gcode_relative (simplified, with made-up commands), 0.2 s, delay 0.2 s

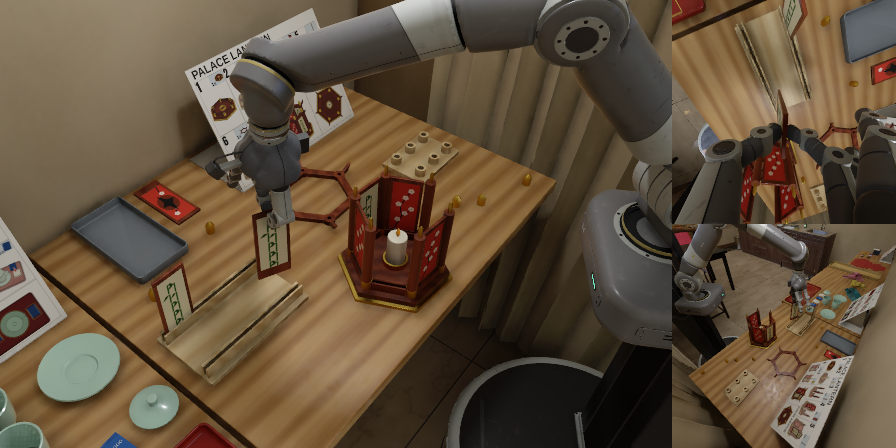R 704 56 249, 6 -7 -100, 59 -80 9, 1, tips 0 -14 175, 30 100 174, 0 10 178, -30 100 175. Base. Camera 488 806 969, 10 -71 -69, -99 -15 2

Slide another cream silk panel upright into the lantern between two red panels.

G91 G1 X-50.6 Y-9.2 Z-1.4 A0.1 B-0.2 C-10.9 S0.4
